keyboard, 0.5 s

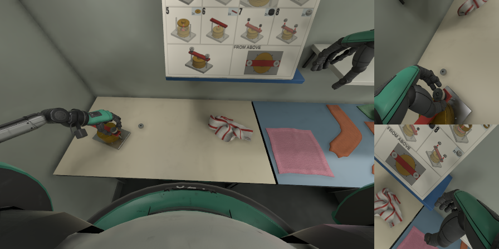R 394 237 325, -1 100 0, -14 0 99, 65, tips 15 7 124, 21 86 126, 4 86 125, -13 87 122, -28 89 109. L -346 536 328, -1 100 -1, -64 -1 -77, 31, tips 17 -24 125, 24 -69 125, 6 -69 125, -10 -43 58, -22 -41 52. Base. Head 2 55. Camera 1430, 0 83 55, 100 0 0

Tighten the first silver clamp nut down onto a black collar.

L> d2 f1 q29 middle 1 0 0 ring 0 3 5 little 0 0 2
